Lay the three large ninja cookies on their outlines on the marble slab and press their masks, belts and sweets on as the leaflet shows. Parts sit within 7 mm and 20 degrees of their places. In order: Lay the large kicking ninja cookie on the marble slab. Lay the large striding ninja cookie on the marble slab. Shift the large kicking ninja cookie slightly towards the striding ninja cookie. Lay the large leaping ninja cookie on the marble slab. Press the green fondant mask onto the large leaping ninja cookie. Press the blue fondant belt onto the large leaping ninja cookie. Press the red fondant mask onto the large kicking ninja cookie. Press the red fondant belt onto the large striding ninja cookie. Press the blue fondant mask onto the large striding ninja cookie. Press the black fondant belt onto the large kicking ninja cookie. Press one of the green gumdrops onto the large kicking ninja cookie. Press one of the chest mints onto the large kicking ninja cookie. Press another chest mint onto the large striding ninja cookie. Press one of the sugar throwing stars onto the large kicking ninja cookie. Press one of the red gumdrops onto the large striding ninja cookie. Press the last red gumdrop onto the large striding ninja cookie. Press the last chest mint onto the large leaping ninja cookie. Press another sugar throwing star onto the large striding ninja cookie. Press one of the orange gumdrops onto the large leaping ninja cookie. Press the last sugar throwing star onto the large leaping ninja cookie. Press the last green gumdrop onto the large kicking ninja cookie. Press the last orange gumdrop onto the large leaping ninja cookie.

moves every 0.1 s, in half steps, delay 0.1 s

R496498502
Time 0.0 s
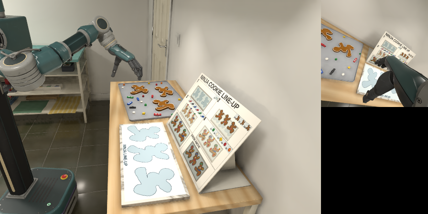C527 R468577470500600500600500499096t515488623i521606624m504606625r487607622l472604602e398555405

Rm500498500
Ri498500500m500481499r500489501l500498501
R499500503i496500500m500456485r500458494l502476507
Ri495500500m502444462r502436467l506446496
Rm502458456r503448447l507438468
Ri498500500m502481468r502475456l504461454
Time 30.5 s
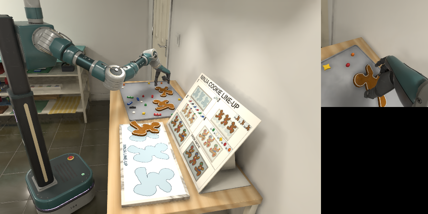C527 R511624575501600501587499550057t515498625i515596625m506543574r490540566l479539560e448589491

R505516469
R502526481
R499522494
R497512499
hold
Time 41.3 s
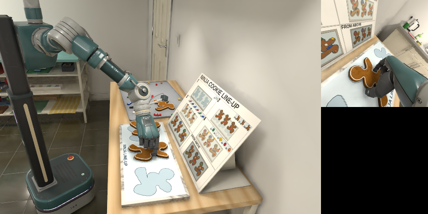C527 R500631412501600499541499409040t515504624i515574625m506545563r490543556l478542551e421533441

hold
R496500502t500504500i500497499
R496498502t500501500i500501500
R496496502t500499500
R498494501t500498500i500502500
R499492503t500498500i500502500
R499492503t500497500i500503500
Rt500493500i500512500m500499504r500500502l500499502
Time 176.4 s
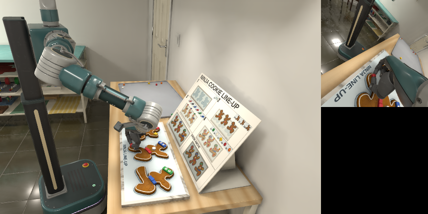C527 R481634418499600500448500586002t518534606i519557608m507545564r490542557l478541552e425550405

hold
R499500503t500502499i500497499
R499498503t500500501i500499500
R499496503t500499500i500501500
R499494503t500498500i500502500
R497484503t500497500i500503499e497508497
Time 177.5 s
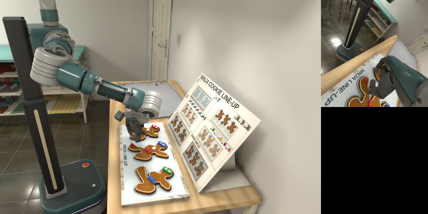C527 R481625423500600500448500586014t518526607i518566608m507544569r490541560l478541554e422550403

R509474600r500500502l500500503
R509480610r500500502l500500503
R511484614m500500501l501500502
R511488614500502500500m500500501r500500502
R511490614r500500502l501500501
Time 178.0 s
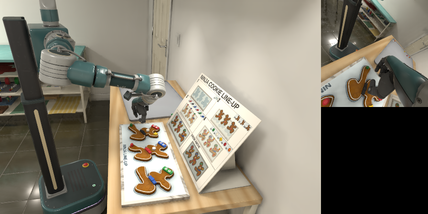C527 R485620450500600500448501586014t518526607i517567608m506544573r490541563l478540558e426551405

R508492613
R508492613r500500502l500499501
R510492612
R510494612r500499501
R510496612
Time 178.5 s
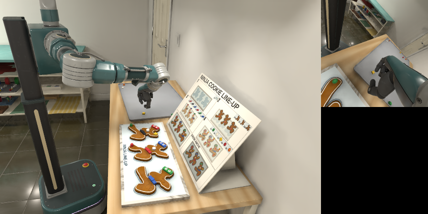C527 R488618479500600499449501586014t518526607i517567608m506544574r490541566l478539560e439554411

R508498613502502499500
R508498613
R508498613e563512559
R510498612e562510566
R510498612e560510572
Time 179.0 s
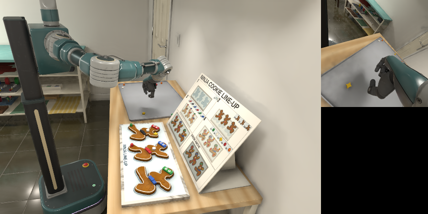C527 R491618508500600500450500586014t518526607i517567608m506544574r490540566l478539560e455559425

R508502613e555514576
R508502613e554510583
R508502613500502500500
R510502612
R509502610
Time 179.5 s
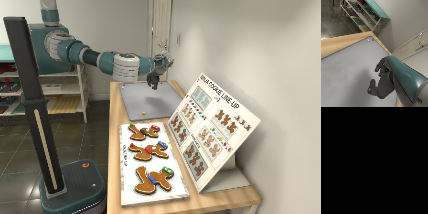C527 R495618538499600500450500587014t518526607i517567608m506544574r490540566l478539560e470561445

R507506611
R508506613
R508508613e519504603
R510510612
R509512610
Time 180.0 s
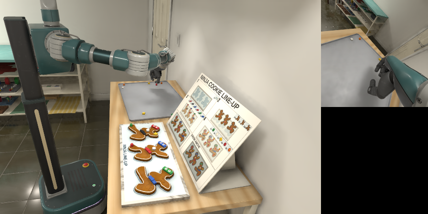C527 R498620567499600500450500587014t518526607i517567608m506544574r490540566l478539560e478564472

R508516607
R507520596501502497500
R507524581
R504530560
R501534541
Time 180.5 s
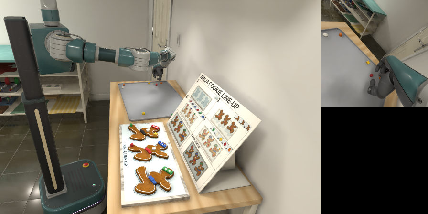C527 R501625592500600500451500587014t518526607i517567608m506544574r490540566l478539560e477567499

R499532522
R500526509
R498514501
hold
hold
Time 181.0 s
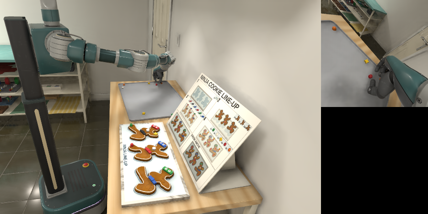C527 R502632596500600500451500587014t518526607i517567608m506544574r490540566l478539560e475572507

R497500499500500500500
hold
hold
R495506503
R494516505e495504513
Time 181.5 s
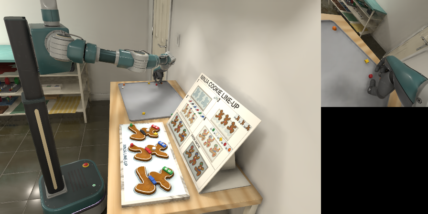C527 R502632596500600500451500587014t518526607i517567608m506544574r490540566l478539560e475572507

R492522506
R494522505
R495518503
R496512502
hold
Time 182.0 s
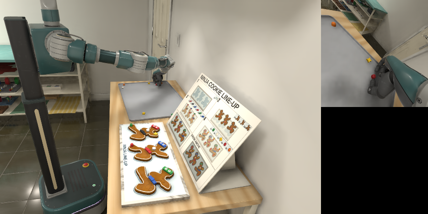C527 R501638597500600500451500587014t518526607i517567608m506544574r490540566l478539560e474574509

R497502499
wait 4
R496498500
hold
hold
hold
Rt500505500i501495500
hold
Ri501495500
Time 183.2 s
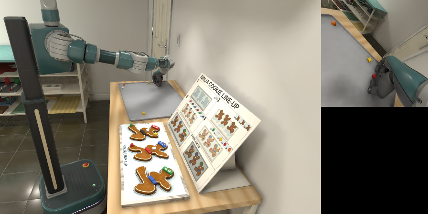C527 R501638597500600500451500587013t518527607i517567608m506544574r490540566l478539560e474574509

Ri500495500
Rt500502500i500495500
Ri500495500
Rt500503499i501494499
Rt500503499i501494499
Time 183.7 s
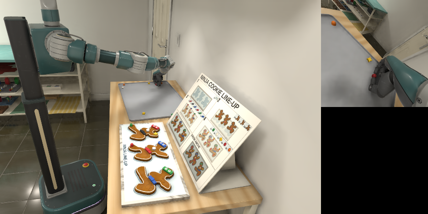C527 R501638597500600500451500587004t518532607i518559608m506544574r490540566l478539560e474574509

Rt500500499i500499499
Rt500502498i500497498m500500498r500501498l501500498
Rt500503498m500500497r500500497
Rt501504498i501496498l501501497
Rm500500497r500500497
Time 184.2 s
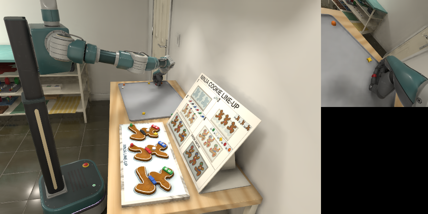C527 R501638597500600500451500587002t518533606i518557608m506544572r490540564l479539558e474574509

Rm500500497r500500497l501500497
Rt500503499m500500497l500500498
R497492497m500500497r500500497l500500498
R497480497
R496468486m500500497r500501498l500501498
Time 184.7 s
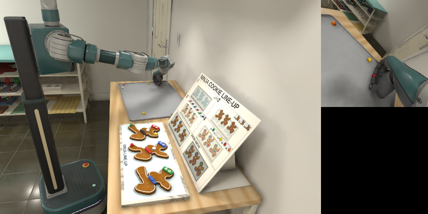C527 R501638597500600500451500587002t518533607i519557608m506544568r490540561l479540555e474574509

R495462469
R494462443
R492468422t500503498m500501499r500501499l500501499e520480414
R492474407e515478400
R491478396
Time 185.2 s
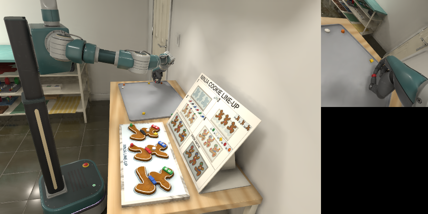C527 R500630586501600500451500587002t518533607i519557608m506544565r490541558l478541553e478569495

R489484391
R491486390
R490488388
R490490388498498501500e479490402
R490490388e474486406
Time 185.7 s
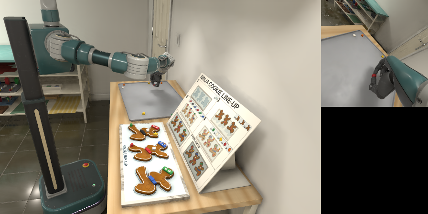C527 R498625558501600500451500587002t518534606i519557608m506545564r490542558l478541552e477566466

R491492390e469486409
R491494390e463490411
R491492390e459490416
R490492388e453488418
R491494390501498502500e452486425
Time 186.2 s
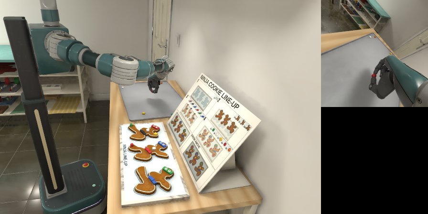C527 R496623529501600500450500587002t518534606i519557608m506545564r490542558l478541552e468563441

R490496388
R491496390
R491496390
R491496390
R491498390
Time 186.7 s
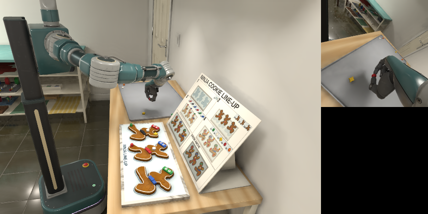C527 R494622499500600501450499586002t518534606i519557608m506545564r490542558l478541552e454559423

R491498390
R491498390
R490498388
R490500388
R491502390498498501500
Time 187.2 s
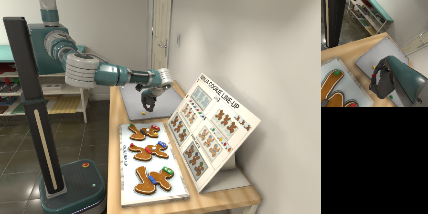C527 R492622470500600501450499586002t518534606i519557608m506545564r490542558l478541552e439554412

R491502390
R491502390
R490504388
R491504390e482500491
R492506391499500498500
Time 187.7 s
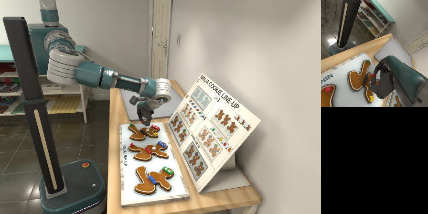C527 R490623441500600500449500586002t518534606i519557608m506545564r490542558l478541552e430550407

R491508396
R490512403
R493514413498498501500
R494516426
R496520438
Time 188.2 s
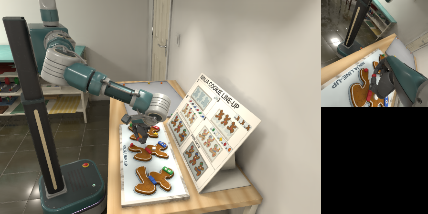C527 R488626414500600501449500586002t518534606i519557608m506545564r490542558l478541552e428551406

R496524453
R497528470
R498528486
R497522495
R496512500
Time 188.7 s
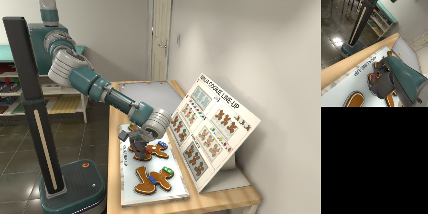C527 R487632403500600500448500586002t518534606i519557608m506545564r490542558l478541552e433553408

R496504502
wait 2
R496500502t500501500i500497499
R497498503t500500501i500499500
Rt500499500i500501500
R499494503t500498500i500502500
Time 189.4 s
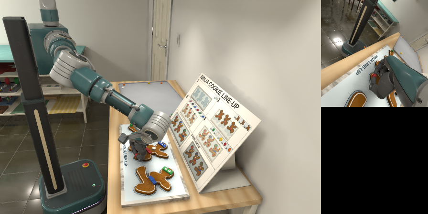C527 R487634403500600500448500586002t518533607i518557608m506545564r490542558l478541552e434553408

R497484503t500497500i500503500
R496470506t500497500i500503500
R491460519t499494500i499508500m500499504r500500502l500500502
R488456536t499496500m500500506r500498503
R482460561m500500506r500499506l501497504
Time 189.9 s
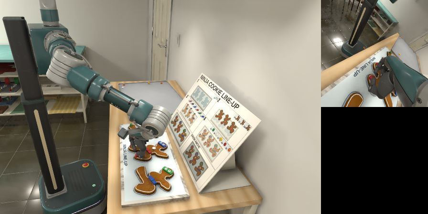C527 R487629404500600500448500586009t518529607i518562608m506545565r490542558l478541552e431551407

R478466581m500500505l500499503
R474474596m500499504r500500504l500500503
R472480606l500500503
R472484610r500500502l500500502e481500493
R470486611m500500501
